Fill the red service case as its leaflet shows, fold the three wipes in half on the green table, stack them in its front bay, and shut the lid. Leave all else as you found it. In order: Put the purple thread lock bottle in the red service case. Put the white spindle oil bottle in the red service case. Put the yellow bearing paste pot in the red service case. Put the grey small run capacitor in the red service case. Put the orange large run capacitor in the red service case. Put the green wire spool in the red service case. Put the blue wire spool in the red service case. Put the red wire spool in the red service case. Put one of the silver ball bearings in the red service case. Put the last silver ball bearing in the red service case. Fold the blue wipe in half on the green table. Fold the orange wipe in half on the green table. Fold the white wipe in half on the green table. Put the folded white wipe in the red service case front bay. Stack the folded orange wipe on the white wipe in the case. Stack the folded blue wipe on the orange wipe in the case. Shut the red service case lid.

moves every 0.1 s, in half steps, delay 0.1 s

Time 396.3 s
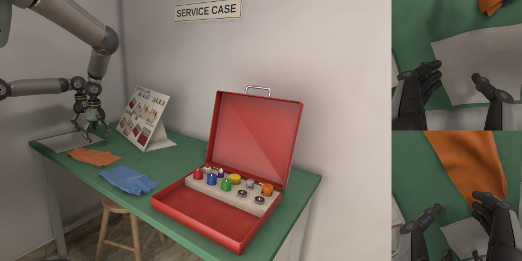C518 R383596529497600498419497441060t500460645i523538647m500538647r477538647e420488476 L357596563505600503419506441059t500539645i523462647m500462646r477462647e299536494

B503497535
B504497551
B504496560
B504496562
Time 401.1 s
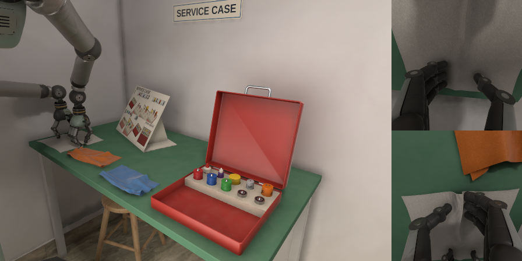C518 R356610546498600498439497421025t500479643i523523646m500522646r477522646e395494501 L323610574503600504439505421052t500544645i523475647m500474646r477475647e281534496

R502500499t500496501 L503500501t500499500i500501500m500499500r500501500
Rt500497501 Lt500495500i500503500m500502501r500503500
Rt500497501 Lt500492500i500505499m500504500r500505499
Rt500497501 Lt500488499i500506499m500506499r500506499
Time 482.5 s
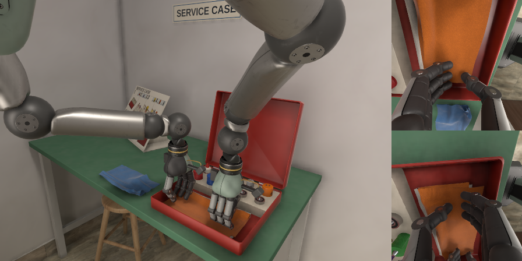C518 R524605392500600500439500421016t500483645i523516647m500516647r477516646e534485336 L489605418500600501439500421016t500517645i523484646m500484646r477484646e405533383

R499508499
R499506499
R499504499
R499502499
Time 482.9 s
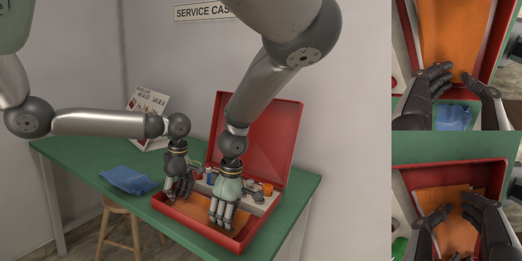C518 R524607392500600500439500421016t500483645i523516647m500516647r477516646e533486336 L489605418500600501439500421016t500517645i523484646m500484646r477484646e405533383

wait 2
R499500499
R499502499
R500502500
R503500503
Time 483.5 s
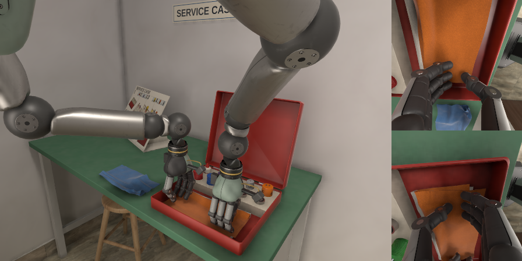C518 R524607392500600500439500421016t500483645i523516647m500516647r477516646e533487336 L489605418500600501439500421016t500517645i523484646m500484646r477484646e405533383

R506500503
R507500505i500499499
R507500505
R507500505
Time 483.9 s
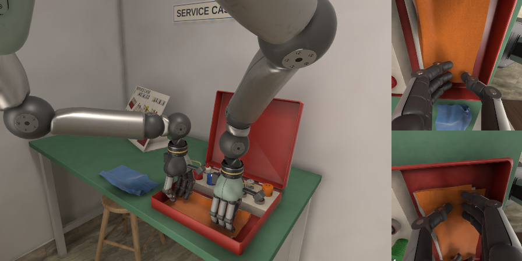C518 R525608393500600500439499421016t500483645i523516646m500516647r477516646e532487337 L489605418500600501439500421016t500517645i523484646m500484646r477484646e405533383

R507500505i500499500m500500499
R506500503
hold
hold
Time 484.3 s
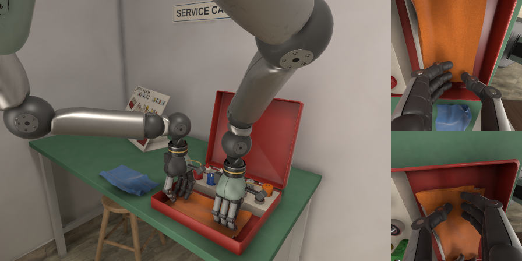C518 R527608394500600500439499421015t500483645i523516646m500516646r477516646e532487338 L489605418500600501439500421016t500517645i523484646m500484646r477484646e405533383

Ri500499501m500500501
hold
R500498500
R501500501
R503500503
R501500504
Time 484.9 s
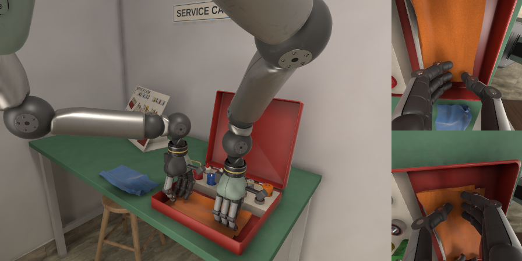C518 R527608394500600500439499421016t500483645i523517647m500516647r477516646e531487338 L489605418500600501439500421016t500517645i523484646m500484646r477484646e405533383

R501500504
R501500504i500498499
R501500504501500499500
hold
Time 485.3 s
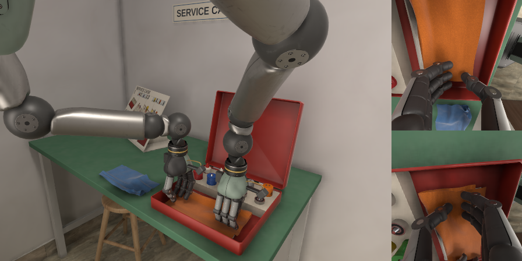C518 R528607395500600500439499421016t500483645i523516647m500516647r477516646e531487339 L489605418500600501439500421016t500517645i523484646m500484646r477484646e405533383

hold
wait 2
R500492500m500500499 L497494500
R500484500 L497488500
R499472499 L497482500
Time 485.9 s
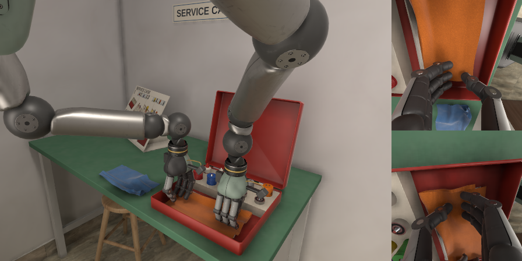C518 R528607396500600500439500421016t500483645i523515646m500516647r477516646e531487339 L489604418500600501439500421016t500517645i523484646m500484646r477484646e405533383

R496462498i500501500 L499476499
R497456500 L499470499
R494458497 L496470498
R485464498 L492472500
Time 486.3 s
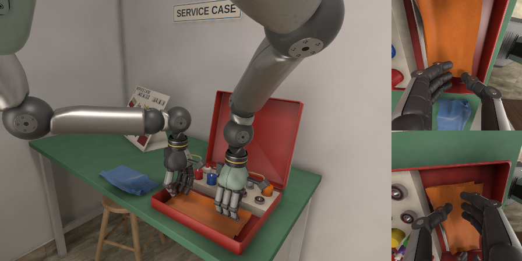C518 R528600395500600500439500421016t500483645i523516646m500516646r477516646e535482337 L489599418500600501439501421016t500517645i523484646m500484646r477484646e405533383

R472474496499502501500t500497500i500503500m500503500r500502500 L484476501t500502500i500498500m500498500r500498500
R455484493499504501500t500494500i500506500m500506500r500506500 L472482502500502500500t500506500i500495500m500495500r500494500
R442492491499504501500t500491500i500508500m500509500r500509500 L457490501500504500500t500509500i500492500m500492500r500491500
R434496490499504501500i500507500 L448496502500504500500i500493500m500493500
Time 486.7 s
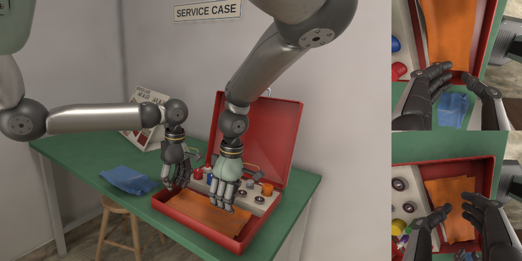C518 R523594395500600500438500422020t500480645i523518646m500518646r477518646e537480336 L485594418500600501439501421019t500519645i523482646m500482646r477482646e402534381

R434496493499504501500 L443496503500504500500
R434496490497506503500 L442498505500506500500
R435498489 L443498506501506499500
R437498490499504501500e485506516 L446498504501504499500
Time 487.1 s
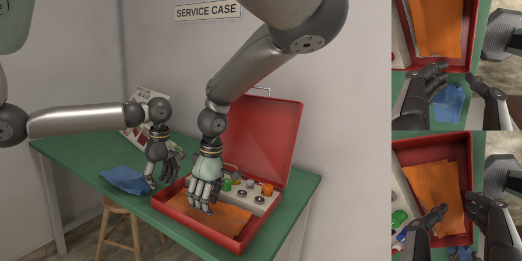C518 R509594393498600498435498424034t500474645i523525646m500525646r477525646e535482337 L474594419500600501436501423033t500526645i523475646m500475646r477475647e393536377

R442496491499504501500 L450498502500504500500
R455496493499504501500 L462498503500504500500
R470498495 L476498500
R483500497 L489500500
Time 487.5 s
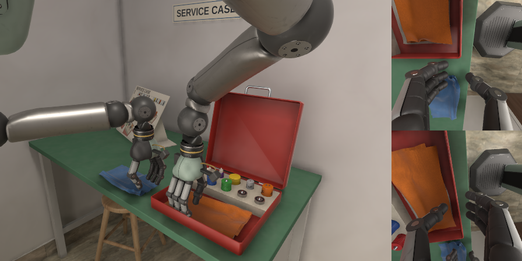C518 R497593391498600497433496426034t500473645i523525646m500525646r477525646e532483340 L463594420501600501433502426033t500527645i523475646m500475646r477475647e385537372

hold
hold
hold
hold
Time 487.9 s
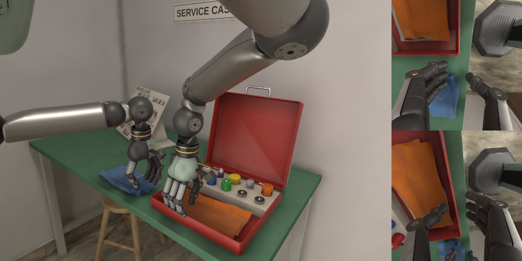C518 R495593391497600497433496426034t500473645i523525646m500525646r477525646e531484340 L462594420501600501433502426033t500527645i523475646m500475646r477475647e384537372

hold
hold
L500498497
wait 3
B500503500
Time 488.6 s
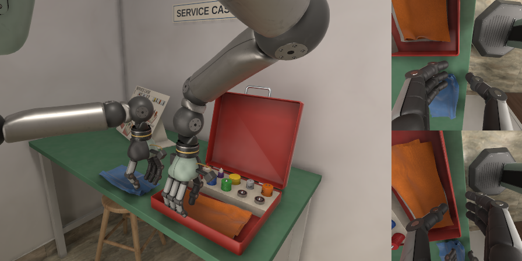C518 R495593391497600497433496426034t500473645i523525646m500525646r477525646e531484340 L462594420501600501433502426033t500527645i523475646m500475646r477475647e384537372

B500512502
B499526504
B499539505
B499549506
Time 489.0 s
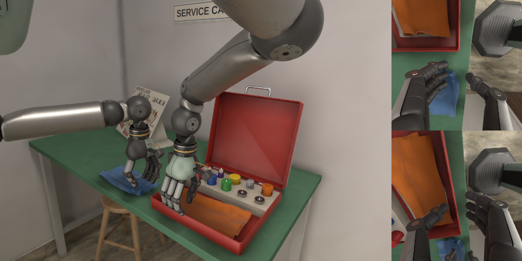C518 R491594394497600498433496426034t500473645i523525646m500525646r477525646e527484345 L459594423500600502434502425033t500527645i523475646m500475646r477475647e380537375

B499556508
B498560508
B498560508
R503498495 B498557508
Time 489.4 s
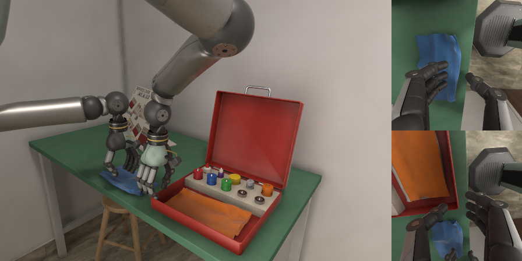C518 R467593415497600497435496424034t500473645i523525646m500525646r477525646e503484368 L434594443501600501435502424033t500527645i523475646m500475646r477475647e355537394

B499550507
B499542506
B499530504
B500517502
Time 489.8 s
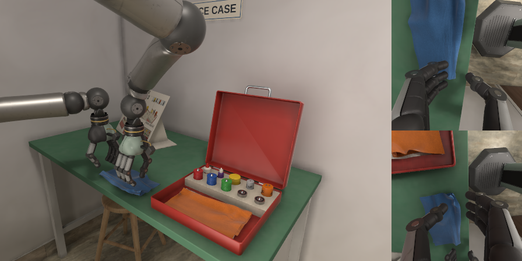C518 R451593429498600497437496423034t500473645i523525646m500525646r477525646e491484380 L417594456501600501437502422033t500527645i523475646m500475646r477475647e342537404

hold
hold
hold
hold
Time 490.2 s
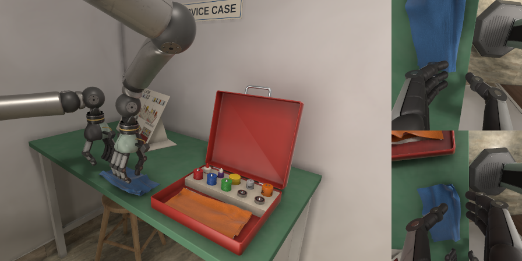C518 R448593431498600497437496423034t500473645i523525646m500525646r477525646e488484382 L414594459501600501437502422033t500527645i523475646m500475646r477475647e339537406

hold
hold
hold
hold
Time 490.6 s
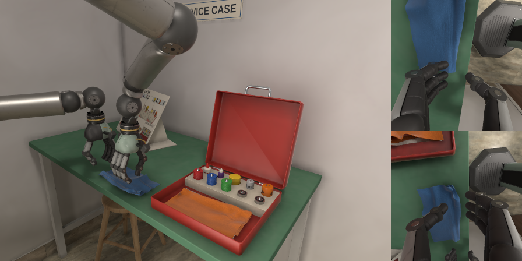C518 R448593431497600497437496423034t500473645i523525646m500525646r477525646e487484383 L414594459501600501437502422033t500527645i523475646m500475646r477475647e339537406

hold
hold
hold
hold
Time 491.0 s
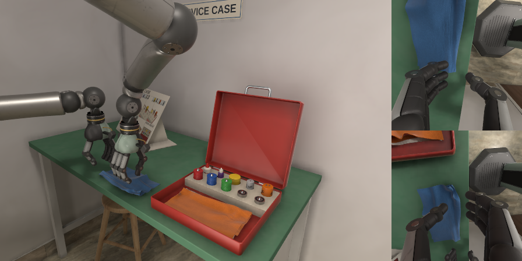C518 R448593431497600497437496423034t500473645i523525646m500525646r477525646e487484383 L414594459501600501437502422033t500527645i523475646m500475646r477475647e339537406

hold
hold
R499504498t500502500i500498500m500499500r500498500 L499506498t500498500i500502500m500502500r500502500
R497514497i500499500m500500501r500499500 L497514500t500497499i500501500m500501500
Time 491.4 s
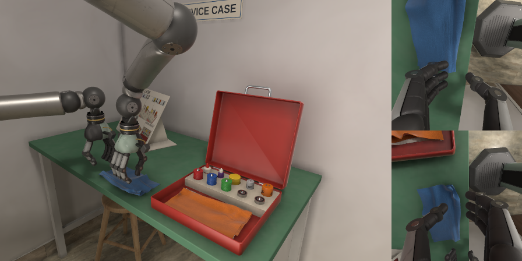C518 R448593431497600497437496423034t500473645i523525646m500525646r477525646e487484383 L414594459501600501437502422033t500527645i523475646m500475646r477475647e339537406

R497524497500502500500t500505499i500498500m500498500r500498500 L498524501500502500500t500498500r500501500
R496532498t500501500m500498500 L498532501t500498499m500501500r500501500
R496536498500502500500t500503500i500498500 L498536501502504499500t500494499i500502500m500503500r500503500
R495534497t500499500i500499500 L497536503t500500501i500501500m500501500r500501500
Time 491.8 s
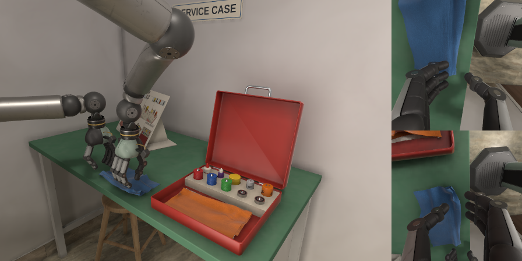C518 R448599431497600497436496423030t500476644i523524646m500524646r477524646e485487383 L414599459501600501436501423030t500525645i523476646m500476646r477476647e338537407

R497528497502502499500 L497530503
R499526496 L499524498t500503500r500499500
R499520498 L500520497t500501500
R499516498 L499516498
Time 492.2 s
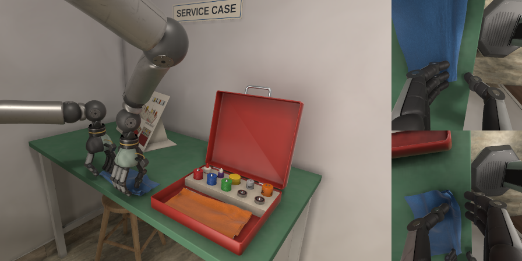C518 R447606431498600497435496424030t500476644i523523646m500523646r477523646e483491383 L414606460501600502435502424028t500524645i523477646m500478646r477478647e338537409

R499512498 L500512500
R499508498 L500508500
R499504498 L499504498
R499504498 L499502498
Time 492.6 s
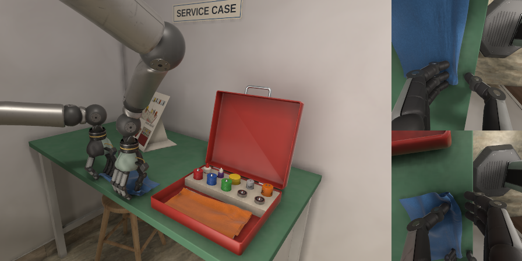C518 R447609431498600497435496424031t500475644i523523646m500523646r477523646e481493383 L414610460501600502435502424029t500524645i523477646m500477646r477477647e338537410

hold
Rt500500501 L499500498
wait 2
Rt500499501
Rm500501500r500501500 Li500499500
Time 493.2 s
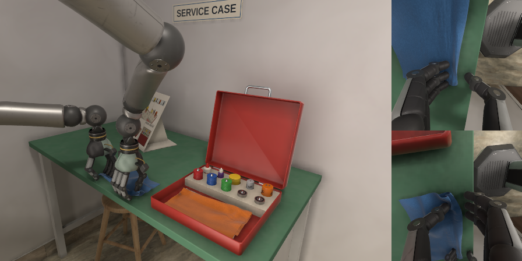C518 R447609431498600497435497424030t500476645i523523646m500523646r477523646e481493383 L414610460501600502435502424029t500524645i523477646m500477646r477477646e338537410

R500502500t500503499i500499500m500499500r500499500 L500500500t500496499i500501500m500501500r500501500
R501502502t500501500 L501500502t500498500
R501502502t500503500i500497500m500496500r500496500 L503500503t500497500i500504500m500503500r500504500
R501500502t500503501i500496500m500496500r500496500 L503500503t500497499i500501500m500501500r500501500
R501500502i500496500m500496500r500496500 L503500503t500499500
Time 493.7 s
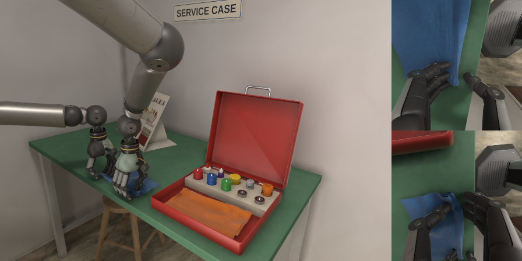C518 R448609432498600497435497424024t500479644i523520646m500521646r477521646e481493383 L414610460501600502435502424024t500521645i523480646m500480646r477480646e338537411

R501500502t500503500i500496500m500496500r500496500 L501500502t500497500i500502500m500503500r500502500
R501502502t500501500i500499500m500499500r500499500 L501500502t500497501i500504501m500504501r500503501
R501502502t500505498i500497499m500497499r500497499 L501500502t500496501r500503501
R501500502t500509497i500495499m500495499r500496499 L501500502i500504500m500504500r500503500
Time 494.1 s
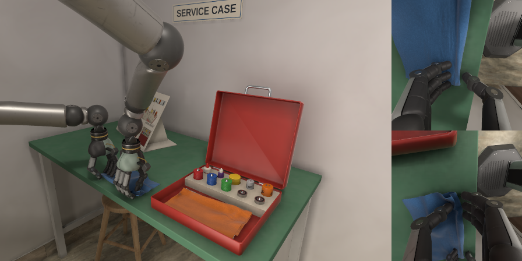C518 R448609432498600497435497424018t500482644i523517646m500518646r477518646e480493384 L415610461501600502435502424019t500519645i523482647m500482647r477483646e339537411

Rr500495499 Lt500496499i500501499m500502499r500501500
Lt500498500i500501500m500502500
Rt500505499i500497499m500497499r500497499 L499500498i500501500r500501500
Rr500497499 Lt500498499m500501500
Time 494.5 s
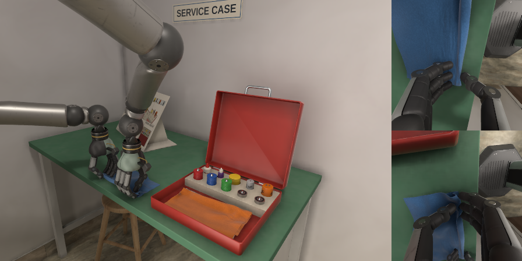C518 R448610433498600497435496424005t500490641i523512645m500513645r477513645e480493384 L415610461501600502435502424013t500516645i523484646m500485647r477485646e339537411

Ri500498500m500498500r500497500 Lt500494498i500503499m500503499r500502500
Lt500493497r500503499
Rt500500501 Lt500495498r500502499
Rt500498501r500500501 Lt500499500r500501500
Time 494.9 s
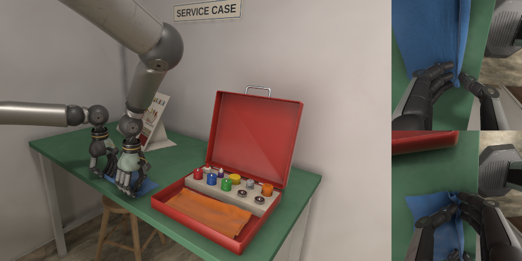C518 R448609433498600497435496424002t500492642i523510645m500511645r477512646e480493384 L415610461501600502435502424006t500511643i523487646m500487646r477487646e339537411

Rt500497502i500501501m500501501 Lt500501501i500500501
Rt500497502 Lt500502501i500499501m500499500r500499501
Rt500497502r500501500
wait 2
Rt500498501
R502500499t500500501i500499500m500499500r500499500 Lm500501500r500501500
R503500500t500503499i500498499m500498499r500497499 L502500499t500497499i500502500m500503500r500502500
R501498502t500505498i500496499m500496499r500496499 L503500500t500494498i500503499m500504499r500503499
R501498502t500505498r500496499 L503498503r500503499
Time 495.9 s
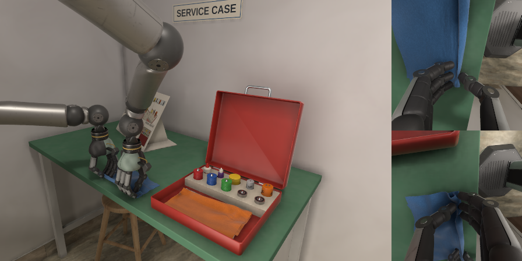C518 R449609433498600497435496424003t500491643i523511646m500511646r477511646e480493384 L415610462501600502435502424005t500511643i523487646m500488646r477487646e340537412

R501498502 L503498503t500495498i500502499m500503499r500503499
R501498502i500498500 Li500502500
R500498500t500503499m500497500r500498500
Rm500497499 Li500501500
